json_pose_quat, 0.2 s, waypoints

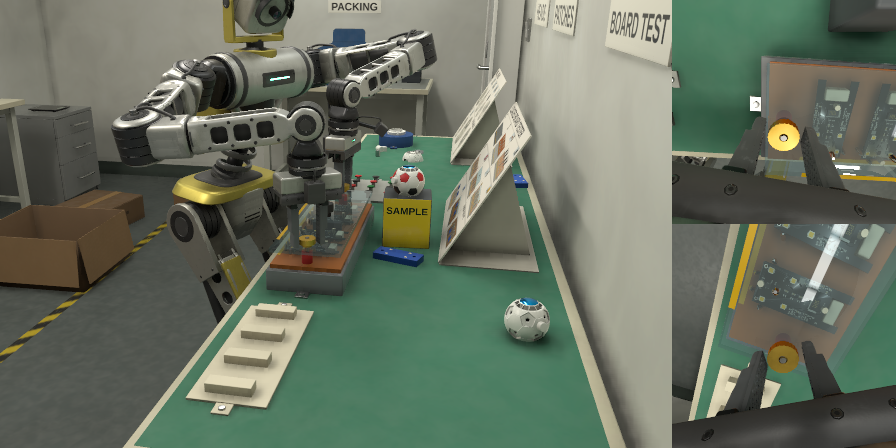R 442 -340 894, 0 0 -100, 54 84 -1, 38. L 306 -17 894, 0 0 -100, 23 -97 0, 38. Base. Camera 1067 -1178 1291, -53 78 -33, 83 56 0
{"right": {"position": [0.442, -0.340, 0.894], "rotation": [0.002, -0.279, -0.960, 0.003], "gripper": 0.038}, "left": {"position": [0.306, -0.017, 0.894], "rotation": [0.001, -0.993, -0.115, 0.000], "gripper": 0.038}, "base": [0.000, 0.000, 0.000]}

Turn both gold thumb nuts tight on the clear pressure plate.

{"right": {"rotation": [0.002, -0.043, -0.999, -0.003]}, "left": {"rotation": [0.001, -0.939, -0.344, 0.000]}}
